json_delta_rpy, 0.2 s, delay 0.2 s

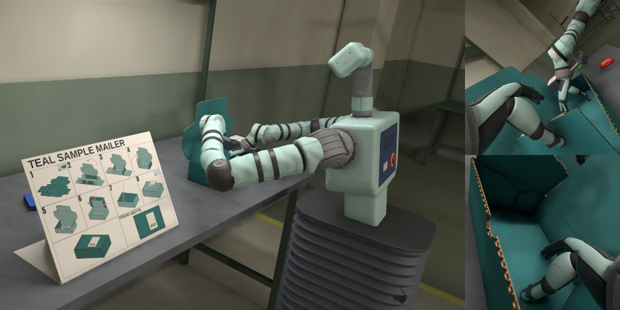R 556 -56 795, -3 10 -99, 86 52 3, 70, tips 13 -2 105, 18 81 106, 4 81 105. L 544 67 934, 18 -38 -91, -36 83 -42, 72, tips 13 4 104, 17 -80 105, 4 -81 105. Base. Camera -279 1415 1441, 47 -82 -32, -84 -53 14

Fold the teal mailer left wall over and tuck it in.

{"right": {"grip": 0.67, "thumb": {"thumb_x": 1.1, "thumb_y": 2.5, "thumb_z": 0.5}, "index": {"index_x": -1.0, "index_y": -3.0, "index_z": 1.0}, "middle": {"middle_x": -0.1, "middle_y": -3.0, "middle_z": -1.3}}, "left": {"position": {"x": 0.0, "y": 3.8, "z": 0.8}, "rotation": {"roll": -0.5, "pitch": -0.4, "yaw": 0.4}, "grip": 0.85, "thumb": {"thumb_x": -0.4, "thumb_y": 4.3, "thumb_z": -0.7}, "index": {"index_x": 0.0, "index_y": 3.0, "index_z": 0.0}, "middle": {"middle_x": -0.1, "middle_y": 3.9, "middle_z": -0.1}}}
